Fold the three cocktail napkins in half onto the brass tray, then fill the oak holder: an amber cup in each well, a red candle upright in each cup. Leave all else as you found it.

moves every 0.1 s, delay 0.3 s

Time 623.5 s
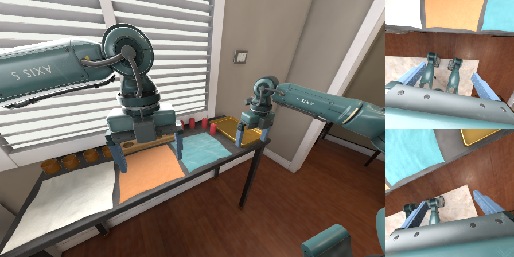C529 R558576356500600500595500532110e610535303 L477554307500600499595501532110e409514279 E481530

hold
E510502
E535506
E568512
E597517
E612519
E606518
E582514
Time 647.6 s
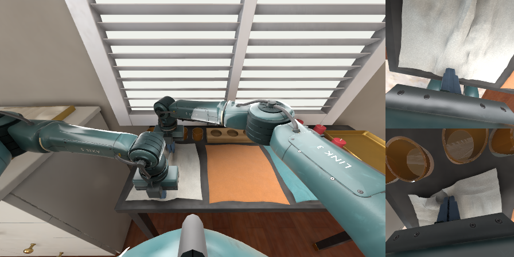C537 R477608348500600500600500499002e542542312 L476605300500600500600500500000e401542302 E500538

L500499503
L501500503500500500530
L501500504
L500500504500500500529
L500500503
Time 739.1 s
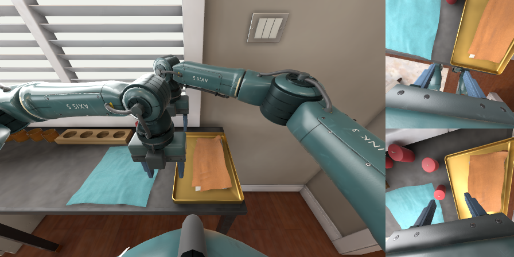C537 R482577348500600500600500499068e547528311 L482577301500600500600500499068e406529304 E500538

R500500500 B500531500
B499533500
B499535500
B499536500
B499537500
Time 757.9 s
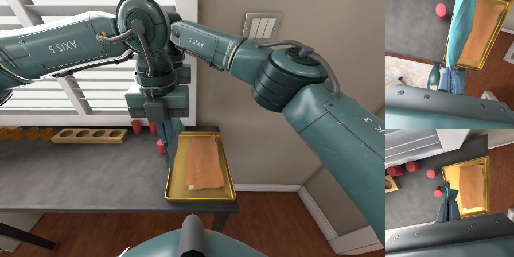C537 R484555356500600501600500500002e539518307 L484555310500600501600500500002e411515302 E500538

hold
hold
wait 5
R507502500 L507502500
R516504501 L516503501
R524505502 L524505502
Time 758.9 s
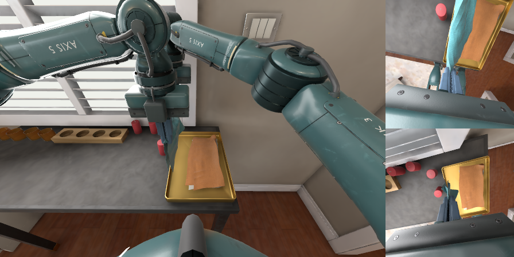C537 R484555356500600501600500500002e539518307 L484555310500600501600500500002e411515302 E500538

R528505502 L527506502
R530506502 L530507502
R533507502499500500500 L533507502
R534508502 L534507502
R533508502 L533508502500501500500
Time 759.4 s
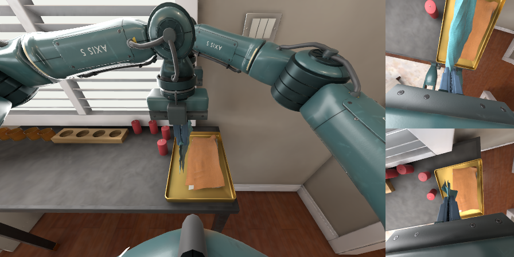C537 R499558357500600501600500500002e553519309 L498558311500600500600500500002e422515306 E500538

R531509502 L531509502
R529509502 L528509501
R524510501500501500500 L523510501e521500501
R519511500 L519511501
R514512500 L514512501
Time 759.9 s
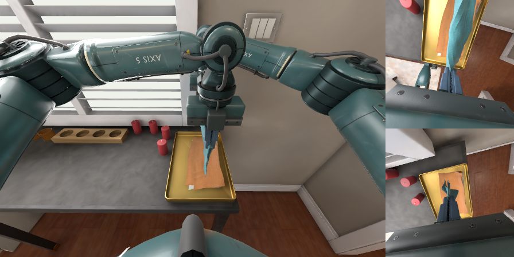C537 R514562358500600500600500500002e570522309 L513562311499600500600501499002e439516309 E500538

R510514501 L510514500
R508517500 L508517500
R507518500 L507518500
R506516500 L506516500
R503514500 L503513500
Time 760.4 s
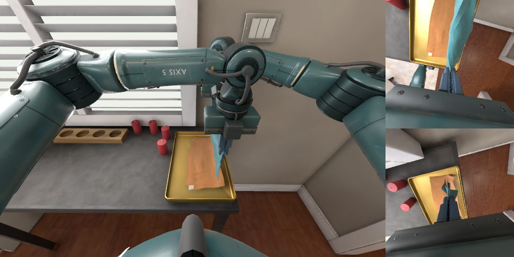C537 R522570358500600500600500499002e577526308 L521571312500600501600500499002e446518310 E500538

R501510500 L501510500
R499507500 L499507499
R497505500 L497505500
R495504500 L495504500
R493504500 L494504500
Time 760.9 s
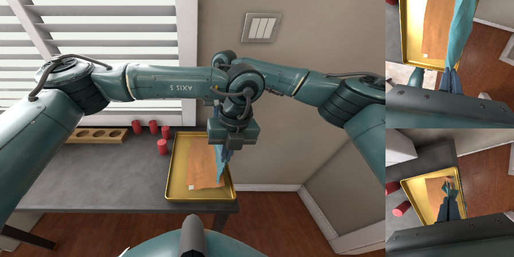C537 R523576358500600500600500499002e579529308 L522576311500600501600500499002e447522311 E500538

R493504500 L493504500
R492503500 L492503500
R491502500 L491503500499500500500
R490502500 L490503500
R490503501 L489503500
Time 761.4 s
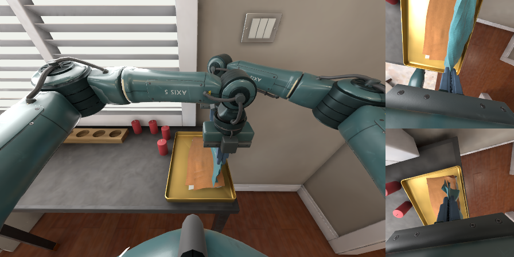C537 R520578358500600500600500499002e577530309 L519578311500600501600500499002e444523311 E500538

R490503500 L489503500
R489503500 L489502500
R489503500 L489503500
R489503500 L489503501
R489503500 L490503500
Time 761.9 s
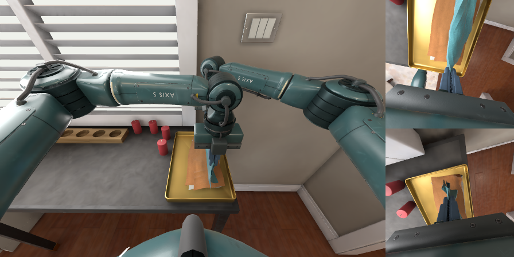C537 R514580358500600500600500499002e572531311 L513580311500600500600500499002e438524311 E500538

R489504500 L490503500
R489505500 L489505500
R488505500 L488505501
R487505500 L487505500
R486506500 L486506500
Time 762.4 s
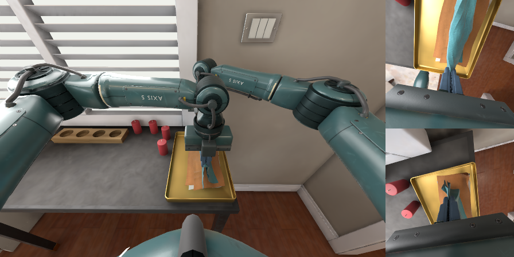C537 R507582358500600500600500499002e567532312 L507582312500600500600500499002e432525311 E500538

R487506500 L487506500
R488505501 L488505500
R490504501 L490504500
R493503500 L493503500
R497502500 L496502500
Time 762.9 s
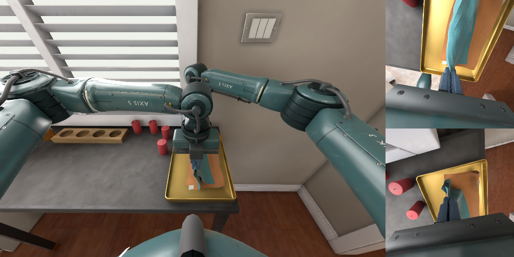C537 R500585358500600500600500499002e561533312 L500585312500600500600500499002e425527310 E500538

hold
hold
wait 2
R503494500 L504494500
R506488500 L507488501
R509483501 L510483501
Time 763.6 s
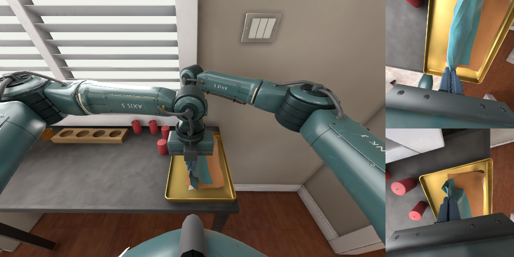C537 R499586358500600500600500499002e559534312 L499586312500600500600500499002e423528310 E500538

R512482501 L511482501
R513483501 L512483500e512489500
R514486500 L514486500e514489500
R517490500 L517491500
R519494500 L519494500
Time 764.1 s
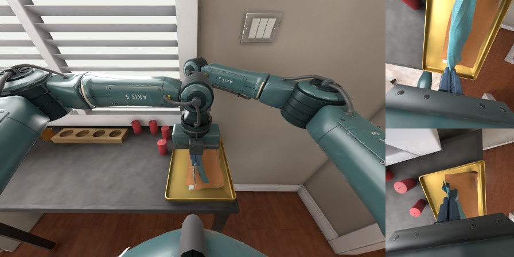C537 R504578359500600500600500499002e563530312 L504577312500600500600500499002e429523310 E500538

R522496500 L522496500
R524496500 L524496500
R525497500 L525497500
R524498499 L523498500
R520498499 L520499500
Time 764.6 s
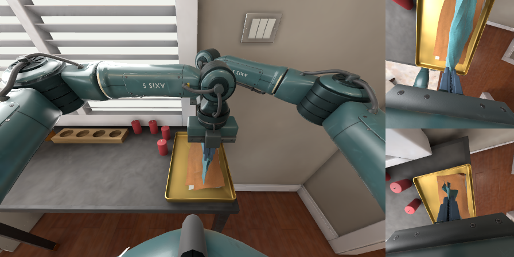C537 R514574359500600500600500499002e572528310 L513574312500600500600500499002e440521311 E500538

R516499500 L517500500
R512504500 L512503500
R509509500 L508508500
R506512500 L506512500
R504512500 L504512500
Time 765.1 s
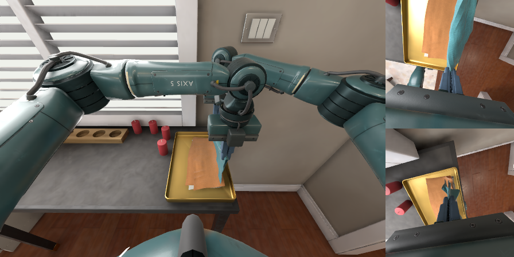C537 R525574358500600500600500499002e580529308 L525574312500600500600500499002e450521310 E500538

R501510500 L501509500
R498507501 L498507501
R495505500 L495506500
R494504500 L493505500
R492504500 L492503500
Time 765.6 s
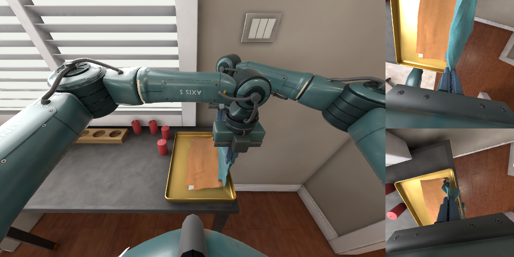C537 R527579359500600500600500499002e582531308 L526579312500600500600500499002e451524311 E500538

R490504500 L491503500
R489503500 L489503500
R488503500 L488503500
R488503500 L488503500
R488503500 L488503500
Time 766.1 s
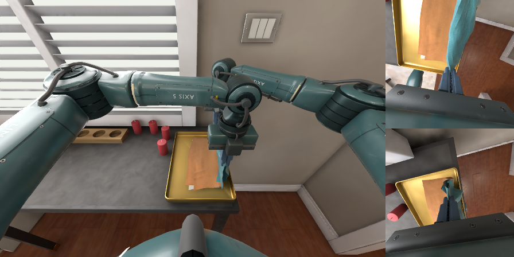C537 R523581358500600500600500499002e579532309 L522581312500600500600500499002e446525311 E500538

R488503501 L488503500
R488503501 L488504500
R488504500 L488504501
R487504500 L488504500
R487504500 L487504500
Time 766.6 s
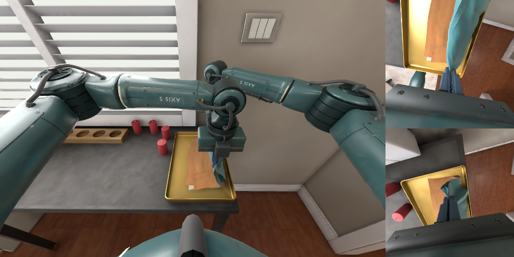C537 R516583359500600500600500499002e573533311 L515583312500600500600500499002e440525312 E500538

R486505500 L485505500
R485505500 L484505500e485499498
R484505500 L485505500
R485505500 L485504500
R486504500 L486504500
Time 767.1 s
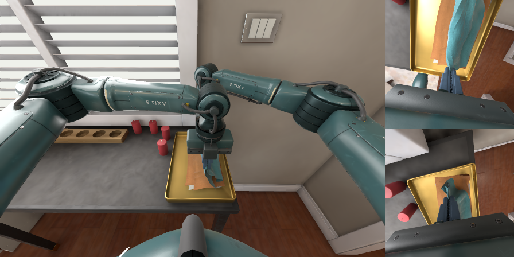C537 R508585359500600500600500499002e567534312 L508586312500600500600500499002e432526311 E500538

R487503500 L487504500
R489503500 L489504500
R491503500 L491503500
R494502500 L494501500
R497501500
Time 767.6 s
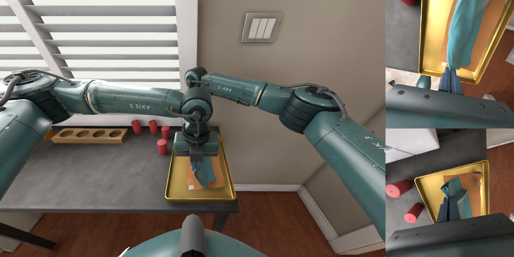C537 R501587359500600500600500499002e560535312 L501588312500600500600500499002e425527310 E500538

L499500500
hold
R500500500
hold
R498501501 L499501501
R496503502 L496503502
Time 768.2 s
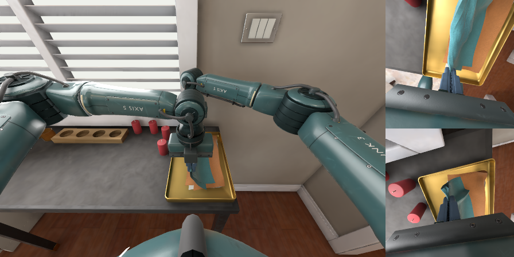C537 R499588359500600500600500499002e559536313 L499588312500600500600500499002e424528310 E500538

R494505502 L494505502
R493505502 L493505502
R492505503 L492505503
R492506504 L492506503
R493507503 L493507503
R494507503 L493507502
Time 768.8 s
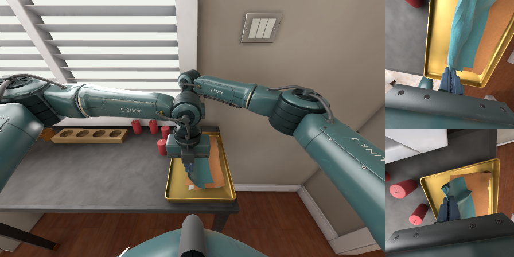C537 R496590360500600500600500499002e555537313 L495590313500600500600500499002e421529309 E500538

R494508503 L494508502
R494509502 L495509502
R495510502 L496510502
R496511502 L495511502
R496512502 L495512502
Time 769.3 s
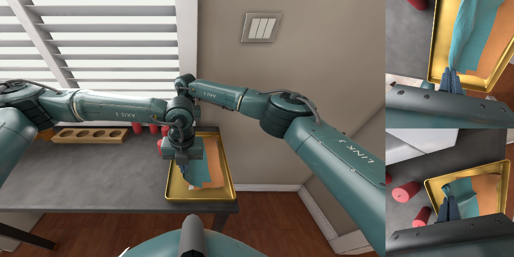C537 R493595361500600500600500499002e550539312 L492595315500600500600500499002e418531309 E500538

R496512502 L496512502
R496511502 L497511501
R497509501 L497510501
R498507501 L497508501
R498505501 L498505501
